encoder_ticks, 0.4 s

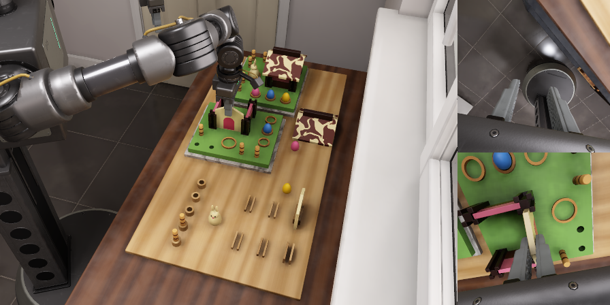R joints 106 3 -118 81 -66 20 17, 568 -62 117, 0 1 -100, -48 -88 -1, 8. L joints 128 44 -119 132 -71 19 -2, 409 290 210, 0 0 -100, 7 -100 0, 40. Torso joints 747. Camera 339 -1046 1006, 16 67 -73, 97 -22 0
3259,2085,710,2971,1302,2279,2239,8,3504,2544,699,3548,1235,2268,2028,40,747

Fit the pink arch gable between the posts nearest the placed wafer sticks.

3259,2084,710,2970,1301,2279,2239,19,3504,2544,700,3548,1235,2269,2028,40,747
